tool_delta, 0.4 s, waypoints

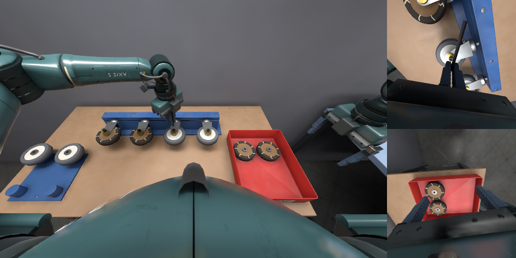R 419 342 222, 0 100 0, 17 0 -99, 109. L -88 376 359, 0 100 0, 60 0 80, 5. Base. Head 0 50. Camera 549, 0 77 64, 100 0 0

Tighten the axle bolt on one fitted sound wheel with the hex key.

R500500500500500500500 L504500526499487512495 B500500500 E501500
